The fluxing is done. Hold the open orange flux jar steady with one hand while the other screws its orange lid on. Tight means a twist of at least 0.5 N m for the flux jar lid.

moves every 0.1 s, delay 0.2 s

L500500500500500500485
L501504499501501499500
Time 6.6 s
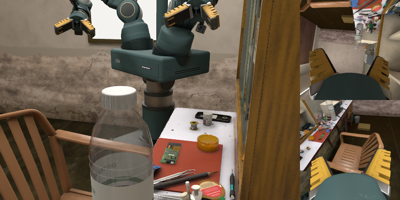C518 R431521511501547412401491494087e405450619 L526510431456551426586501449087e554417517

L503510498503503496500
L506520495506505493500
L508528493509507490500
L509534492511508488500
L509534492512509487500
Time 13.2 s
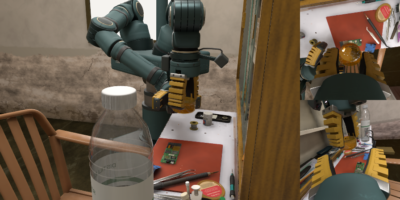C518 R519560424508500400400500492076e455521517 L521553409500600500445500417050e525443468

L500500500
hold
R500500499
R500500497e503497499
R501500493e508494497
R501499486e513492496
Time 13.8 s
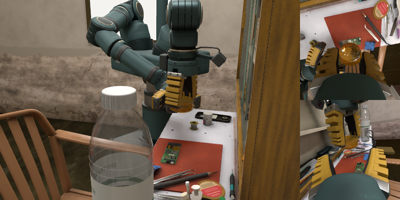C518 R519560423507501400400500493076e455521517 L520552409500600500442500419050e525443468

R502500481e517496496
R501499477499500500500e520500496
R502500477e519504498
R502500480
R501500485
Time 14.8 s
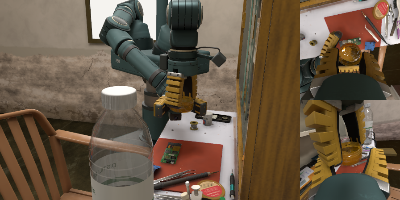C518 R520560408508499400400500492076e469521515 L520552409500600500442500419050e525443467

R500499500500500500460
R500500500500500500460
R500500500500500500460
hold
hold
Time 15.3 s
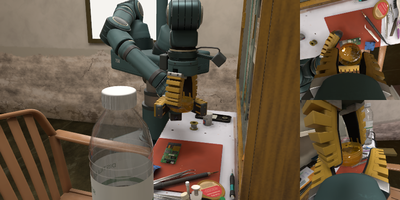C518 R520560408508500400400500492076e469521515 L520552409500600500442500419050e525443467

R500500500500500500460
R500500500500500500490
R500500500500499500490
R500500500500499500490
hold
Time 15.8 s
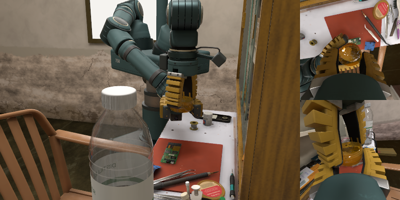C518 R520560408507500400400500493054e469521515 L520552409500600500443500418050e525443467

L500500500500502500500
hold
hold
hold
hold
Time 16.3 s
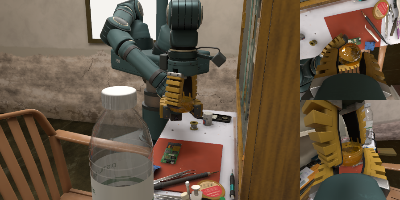C518 R520560408507500400400500493054e469521515 L520552409500600500442500419050e525443467

L500500500500500500512
hold
hold
hold
hold
hold
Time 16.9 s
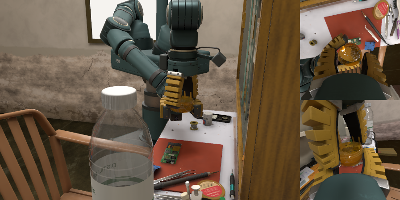C518 R520560408508500400400500492053e469521515 L520553409500600500442500418059e525443467

L500496499
L501487498
L503478489
L507473476500500499500
L510480464500501498500
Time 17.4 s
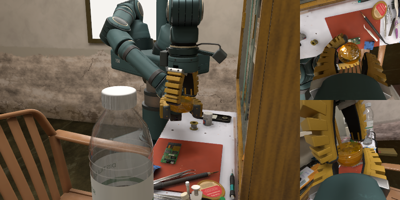C518 R520560408508500400400500492053e469521515 L521549408500600500442500419059e525442468

L512491457499501498500
L513505455499502498500
L513516457499502497500
L512526459
L510533464499501497500
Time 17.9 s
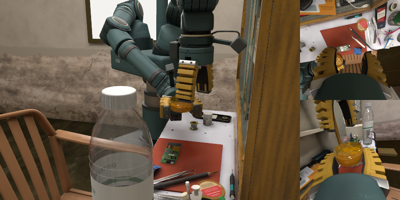C518 R520560408508500400400500492053e469521515 L526544389503600499440501420059e526449462

R500500500 L508538472499501497500
L506543478499502497500
L505545483499502497500
L503543489499501497500
L501536495499501498500
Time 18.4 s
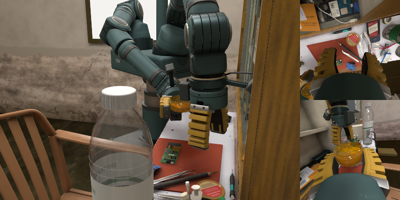C518 R520560408508500400400500492053e469521515 L531562373508600499438504421059e524473449

L500526498
L501515499499500499500
hold
L499502500
hold
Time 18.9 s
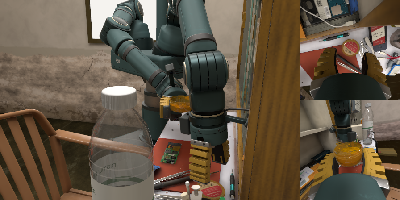C518 R520560408508500400400500492053e469521515 L531576371511599498438505422059e524487446

L500500500
L500501500
L500504500
L500509500
L500513500
L500517500
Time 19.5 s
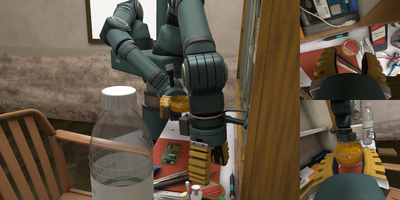C518 R520560408508500400400500492053e469521515 L531577371512599498438505422059e523487445

L500518500499501501500
L500517500
L500513501500500500500
L500509501
L500504500
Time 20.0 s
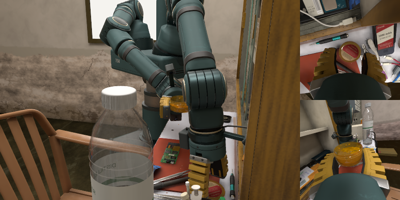C518 R520560408508500400400500492053e469521515 L531585371511599497437504422059e524493445

hold
L500501500
L500501500500500500483
hold
hold
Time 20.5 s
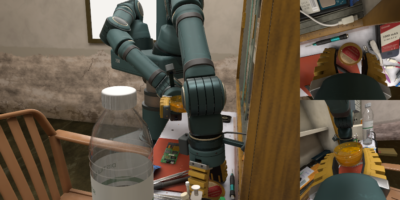C518 R520560408508500400400500492053e469521515 L531588371511599497438505422059e524495444

L500500500
hold
hold
hold
L500499500
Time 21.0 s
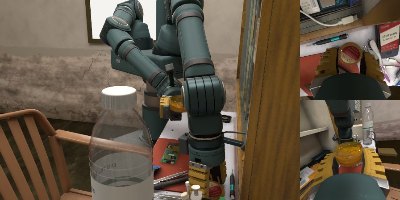C518 R520560408508500400400500492053e469521515 L531588371511599497438505422053e524495444

L500495501500500500492
L500486502
L500477503
L499465506500500501500
L497459510500499501504
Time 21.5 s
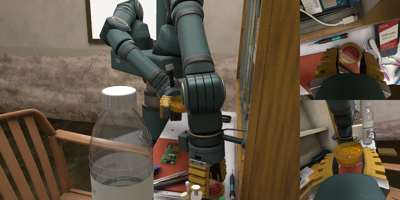C518 R520560408508500400400500492053e469521515 L531585371511599497438505422052e523493445

L495457515500499501500
L494457520501499502504
L493459525501499502500
L493461528501498502500e504453522
L491464532
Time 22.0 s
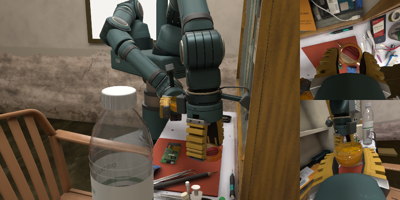C518 R520560408508499400400500492053e469521515 L529565377509600497438503421051e523471450

L490468535500498502500
L489474538
L489480539500499502500
L490489536501499501500
L491496532501499501500
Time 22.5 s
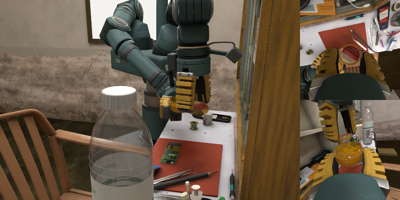C518 R520560408508499400400500492053e469521515 L525548394506600496441500420051e524448463

L493501523
L496502514
L499502506
hold
hold
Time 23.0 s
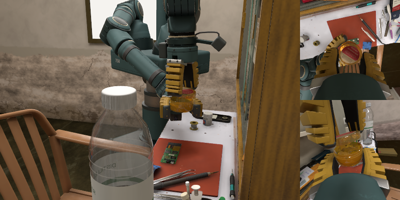C518 R520560408508500400400500492053e469521515 L521545409504600497441500419051e525439471

hold
L499502500
L499504500501499500500
L499506500
L500506499502499501500
L499505500502498500500
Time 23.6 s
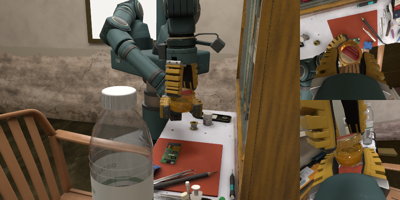C518 R520560408508500400400500492053e469521515 L520546409504600498442501419051e524439471

L498503501501496500500
L497502501500495499500
L498502501500495499500
L498502501499495498500
L498503502498494496500
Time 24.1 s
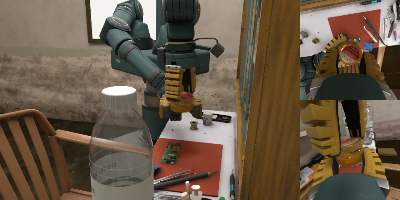C518 R520560408508500400400500492053e469521515 L520548409505600500446502416051e523441470

L498504502496494494500
L498504501496494494500
L499504500496494495500
L499504500497495496500
hold
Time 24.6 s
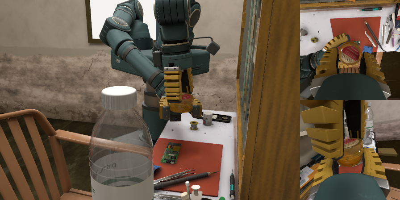C518 R520560408508499400400500492053e468521515 L519549409513599496455503411052e517441471

L499503500499499500504
hold
hold
hold
hold
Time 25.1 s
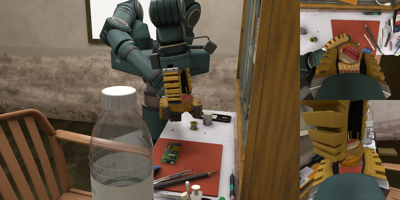C518 R520560408508500400400500492054e469521515 L519550409517598495459502409052e514441471

hold
hold
L500501500
L500500501499500500500
L500498502498500501500
L500498502498499501500
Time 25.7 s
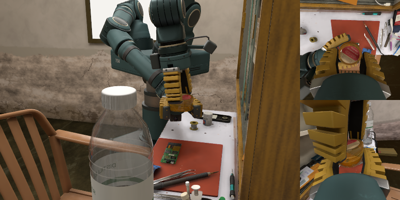C518 R520560408508500400400500492053e469521515 L519550409517598494459502409052e514441471

L500499502498498500500
L500500502497497500500
L500501502497497500500
L500501501497496500500
L500502501497496500500
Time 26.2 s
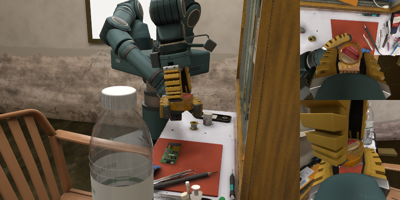C518 R520560408508499400400500492053e469521515 L519549410516598490462497408052e514440473

L500502501497496500500
L500501501
hold
hold
L500501500
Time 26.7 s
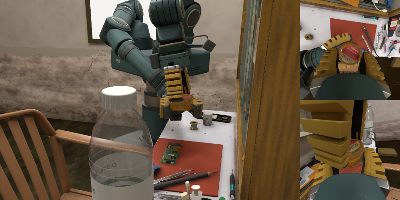C518 R520560409508499400400500492053e468521515 L519550411517598487467493406052e512439474

L500502499501500500500
L500502499502500500500
L500502498503500500500
L500502498505500500500
L500502498506500501500
L500502498506500501500
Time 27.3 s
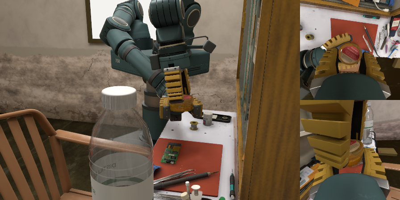C518 R520560408508500400400500492054e469521515 L519550410517598490467496406052e512440473

L501502499505500500500
L500502499
hold
hold
hold
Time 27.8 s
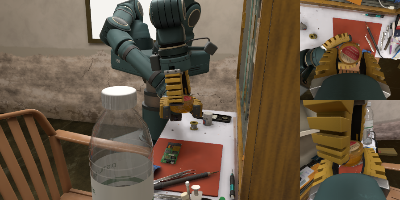C518 R520560408508500400400500492053e469521515 L519550409517599497467503406052e513442470

L500501500500500500512
hold
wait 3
L501501500
L501500500501500503500
L501501500501500507500
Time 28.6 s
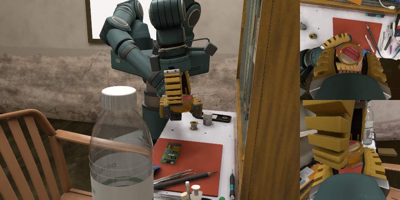C518 R520560408508499400400500492053e469521515 L519551409517599497467503406060e513443470

L502501500501500511500
L502502500502500512500
L501501500502501509500
hold
L500499500500500502500
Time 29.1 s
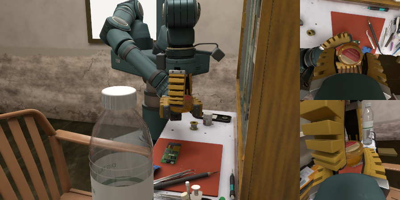C518 R520560408508500400400500492053e469521515 L520552409502600500467501406060e521442469

hold
R500500500 L501500500500500500460
L500501500500500500460
L499501500500500500460
L500500500500500500460
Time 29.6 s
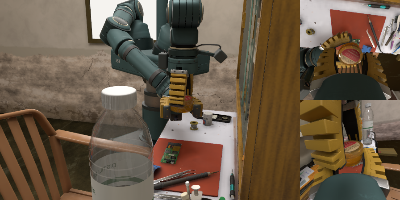C518 R520560408508500400400500492053e469521515 L520551409500600500466500406060e524442468

L500500500500500500490
L500500500500500500490
L500501500500506500490
L500501500500517500490
L500501500500531500500
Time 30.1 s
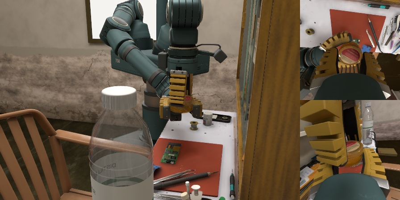C518 R520560408508500400400500492053e469521515 L520551409500600500466500406053e523442468

L500501500500544500500
L500501500500553500500
L500501500500555500500
L500501500499556500500
L500501500499556500500
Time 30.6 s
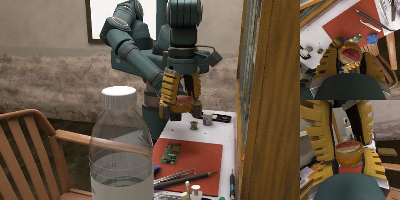C518 R520560408508499400400500492053e469521515 L520551409500600500414500449053e528442468

L500501500500555500500
L500501500500555501500
L500501500500556501500
L500501500500556501500
L500501500500555500500
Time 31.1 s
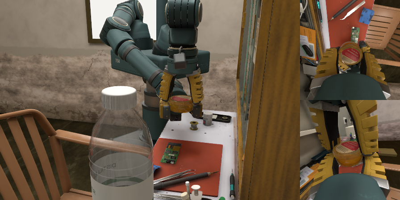C518 R520560408508500400400499492053e469521515 L520551409500600500410500543053e535443467

L500501500500554500500
L500501500500556501500
L500501500500556501500
L500501500500552500500
L500501500500547500500
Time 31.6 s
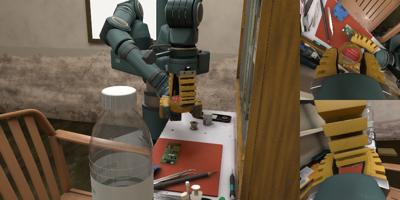C518 R520560408508500400400500492053e469521515 L520551409500600500485500599053e542444466

L500501500500539500500
L500501500500530500500
L500501500500519500500
L499501501500510500500
hold
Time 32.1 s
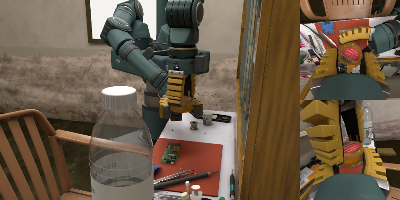C518 R520560408507500400400500493054e469521515 L520552409500600500551500586053e547445465

L500501501
hold
L500501500501504500500
L500501500500510500500
L500500501500512500500
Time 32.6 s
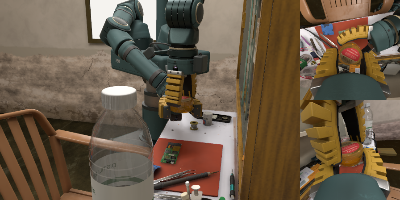C518 R520560408507499400400500493054e469521515 L520552409500600500556500583053e547446465

L500500501
hold
hold
L500500500500506500500
L500500500500510500500
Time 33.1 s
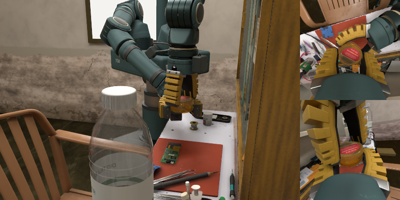C518 R520560408506499400400500494053e469521515 L520552409500600500564500577052e548446465

hold
L500501500500505500500
hold
hold
R500499500500498500515
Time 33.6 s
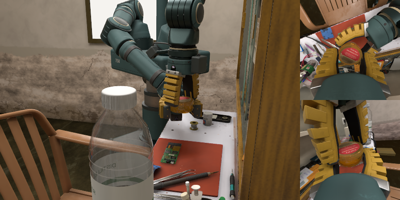C518 R520560408506500400400500494053e469521515 L520552409500600500569500573052e548446465

hold
hold
R500499500500497500500
hold
hold
L500499500
